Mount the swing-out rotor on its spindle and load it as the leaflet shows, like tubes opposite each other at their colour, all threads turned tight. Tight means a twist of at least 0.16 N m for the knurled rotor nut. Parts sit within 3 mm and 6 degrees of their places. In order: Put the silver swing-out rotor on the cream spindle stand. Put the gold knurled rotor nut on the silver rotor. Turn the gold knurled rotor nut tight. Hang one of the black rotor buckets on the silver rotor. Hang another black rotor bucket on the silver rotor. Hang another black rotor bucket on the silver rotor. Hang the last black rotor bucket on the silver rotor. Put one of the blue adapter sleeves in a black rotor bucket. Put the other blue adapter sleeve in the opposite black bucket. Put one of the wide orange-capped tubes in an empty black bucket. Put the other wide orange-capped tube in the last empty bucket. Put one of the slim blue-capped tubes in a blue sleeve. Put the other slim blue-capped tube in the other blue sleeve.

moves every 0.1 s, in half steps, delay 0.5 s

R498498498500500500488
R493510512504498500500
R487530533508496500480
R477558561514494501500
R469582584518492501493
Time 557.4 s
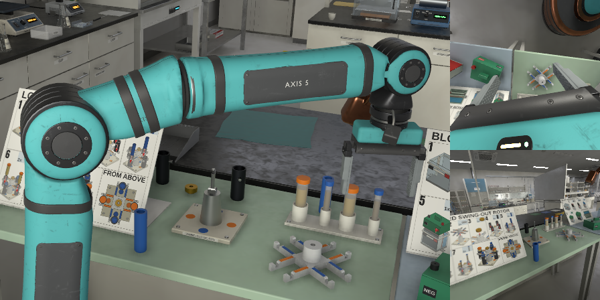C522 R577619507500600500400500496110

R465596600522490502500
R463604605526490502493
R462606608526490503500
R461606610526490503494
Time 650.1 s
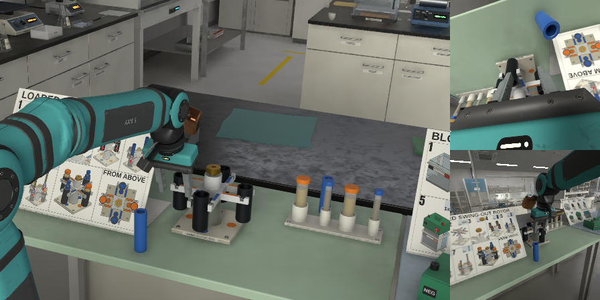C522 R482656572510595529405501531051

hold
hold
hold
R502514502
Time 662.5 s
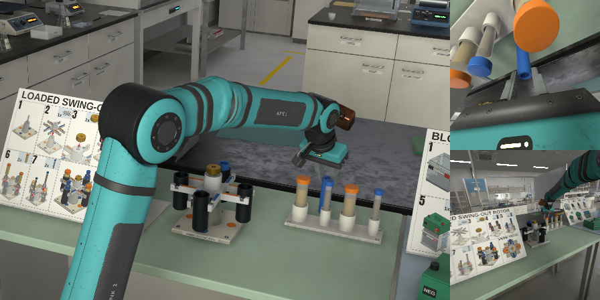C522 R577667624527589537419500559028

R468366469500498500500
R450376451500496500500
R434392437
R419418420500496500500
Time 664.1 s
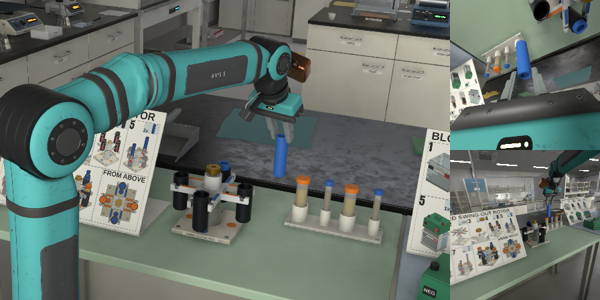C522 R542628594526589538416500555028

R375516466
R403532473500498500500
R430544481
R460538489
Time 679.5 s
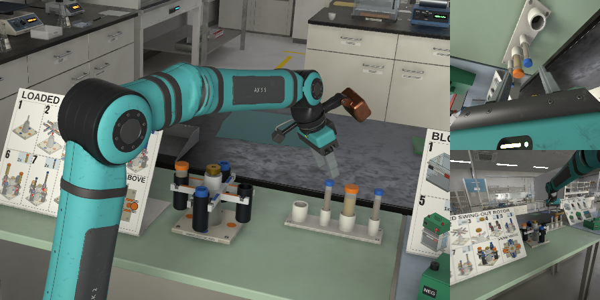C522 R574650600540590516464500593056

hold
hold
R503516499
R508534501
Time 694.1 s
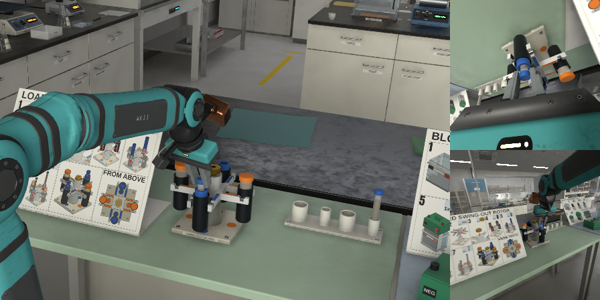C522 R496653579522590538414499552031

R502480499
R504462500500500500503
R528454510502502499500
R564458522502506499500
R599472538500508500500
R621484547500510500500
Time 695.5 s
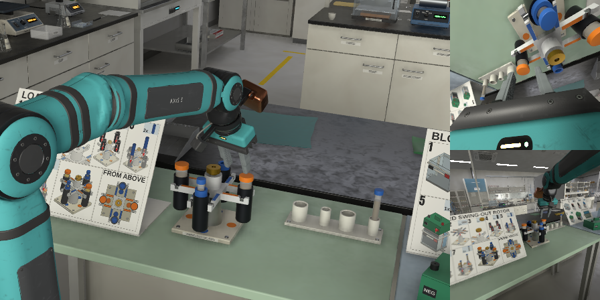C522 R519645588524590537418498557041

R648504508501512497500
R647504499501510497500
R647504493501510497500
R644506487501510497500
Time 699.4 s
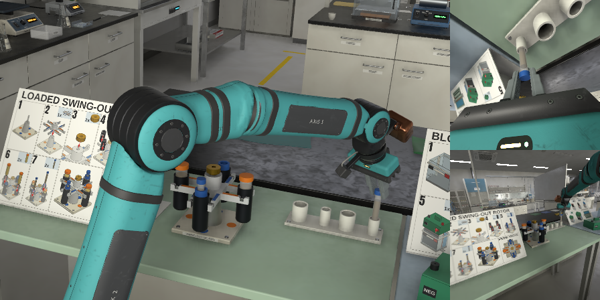C522 R603661595533589531431500572021

R386438526500488500500
R368446528500488500500
R359454532501488502500
R356458531501488502500
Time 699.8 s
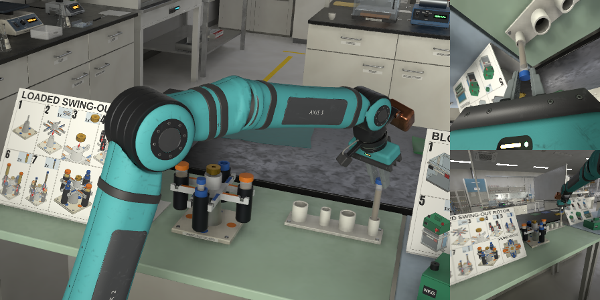C522 R603653595533589531431500572021

R353460533501486502500
R352462534501486502500
R352462533501486502500
R353462532500488500500
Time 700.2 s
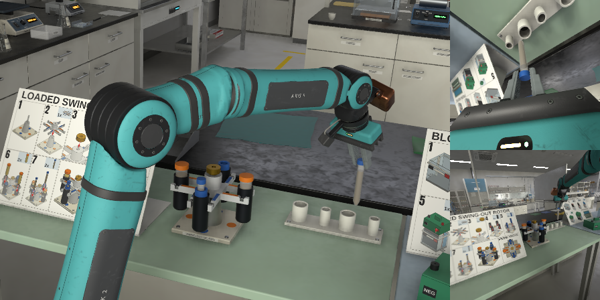C522 R588643599532589533427501569021

R353462533500488500500
R353462533500488500500
R354464534501488502500
R357466533501486502500
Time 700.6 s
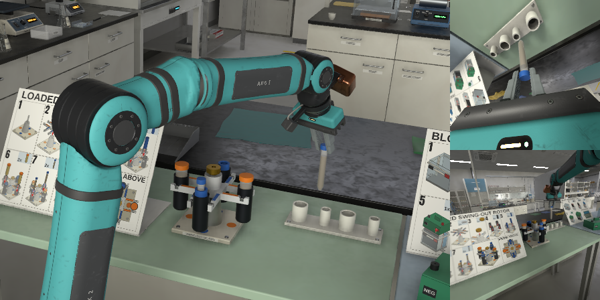C522 R566637604529589535423500564021

R359468531501486502500
R365472530501488502500
R382486526501488502500
R402498521501490502500
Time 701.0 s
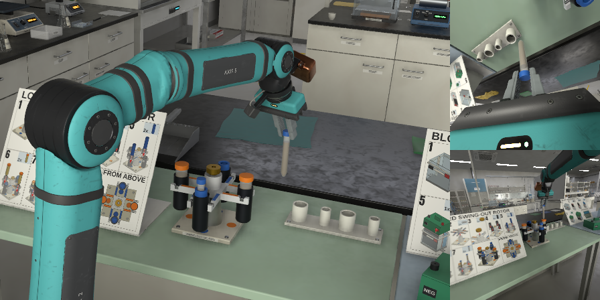C522 R543631610527589537419501559021

R436502512
hold
hold
R496498500
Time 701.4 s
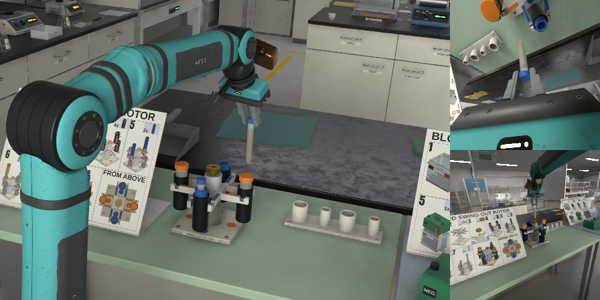C522 R522627615525589539415501553021

hold
hold
R497508499
R496520500
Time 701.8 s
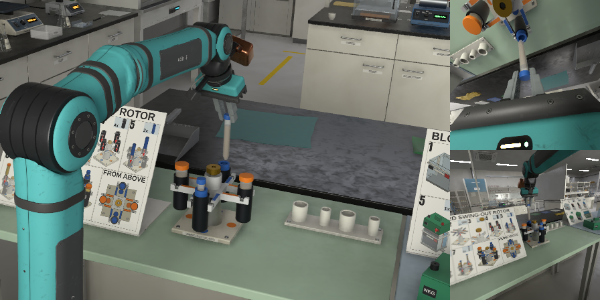C522 R509627618523589540413500549021

R497538499
R497550499
R499560498
R499564496
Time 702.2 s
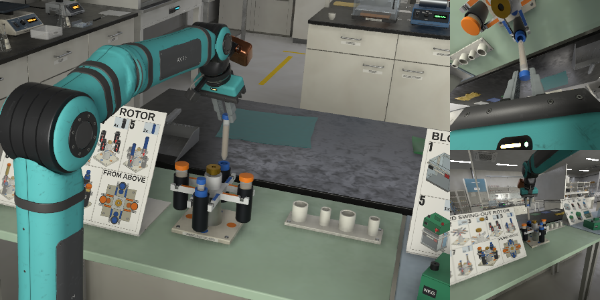C522 R509627618522589540413500549021

R499564496
R499564496
R497564499
R497560499
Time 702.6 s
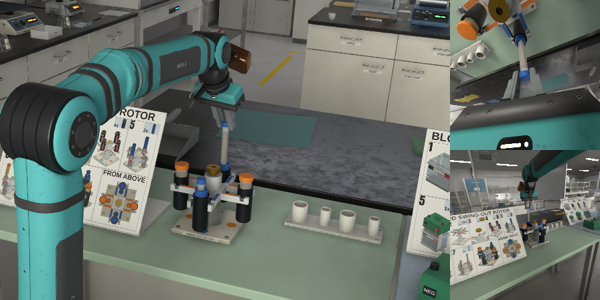C522 R509633619522589540413500549021

R497552499499500498500
R499538496
R499524496
hold
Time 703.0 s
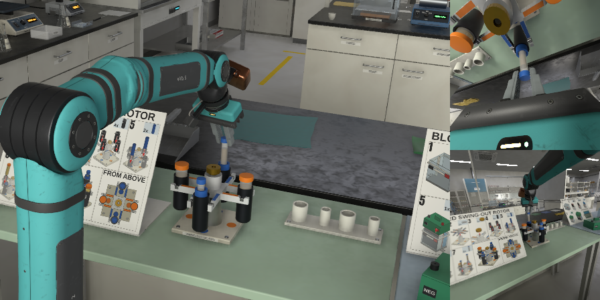C522 R509642618522589540413500549021

hold
hold
hold
R499496498500500500517
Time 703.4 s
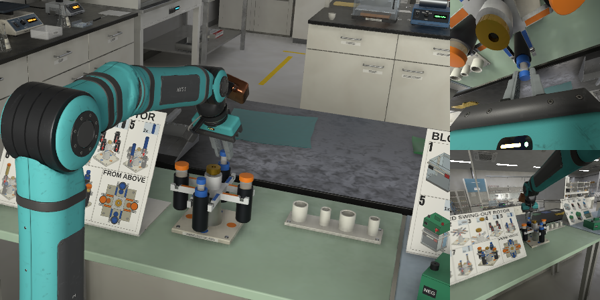C522 R509651618523589539413500549021

hold
hold
hold
hold
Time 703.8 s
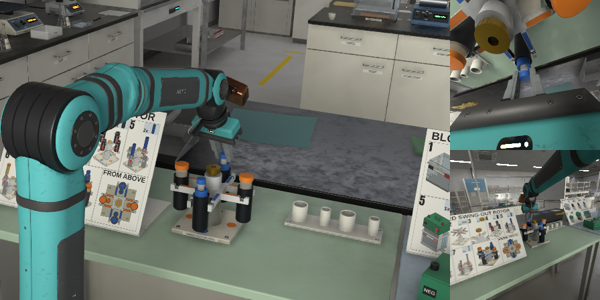C522 R509653618523589540413501549021

R497494499
R497490499
R497472497
R498452494502500499512
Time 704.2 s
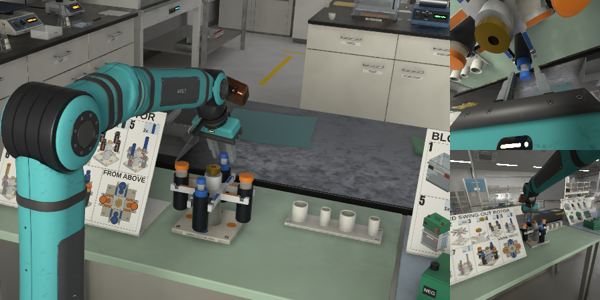C522 R509653618523589539413501549038

R492424484
R486406469500500500533
R474400444500500500500
R466404425500500500519
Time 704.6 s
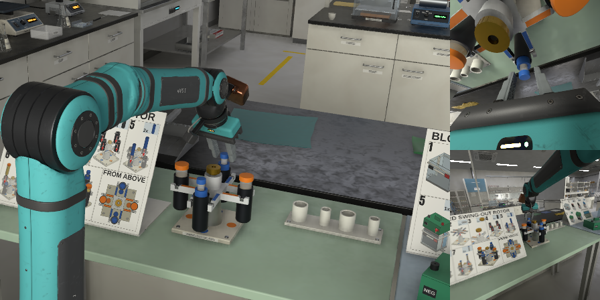C522 R509652618523589539413501549038

R464420419
R467440427
R477464451
hold
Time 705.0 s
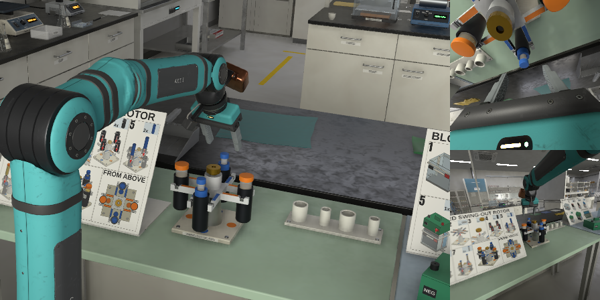C522 R508641616523589540413500549074

hold
R498494494
hold
R499496496
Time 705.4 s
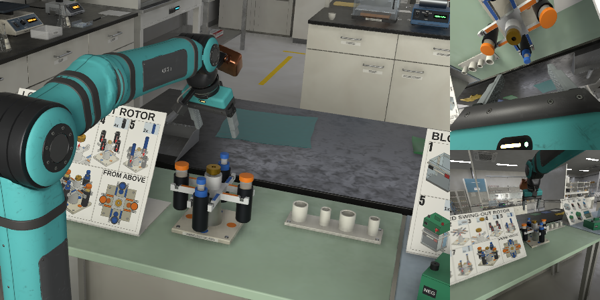C522 R503629604523589540413500549090

hold
hold
hold
hold
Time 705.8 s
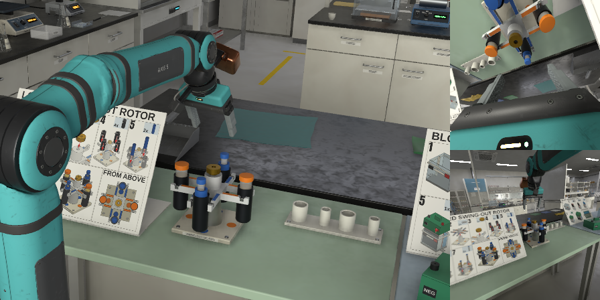C522 R502628603523589540413500549090

hold
hold
hold
hold
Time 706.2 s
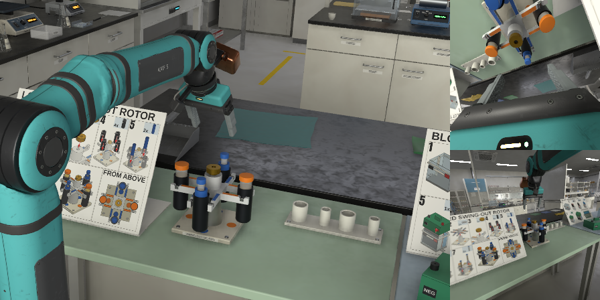C522 R502628602523589540413500549090

hold
hold
hold
hold
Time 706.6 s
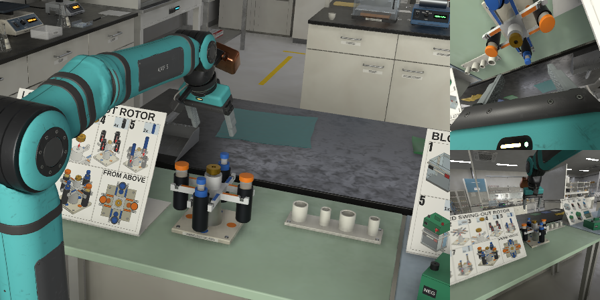C522 R502628602523589540413500549090

done
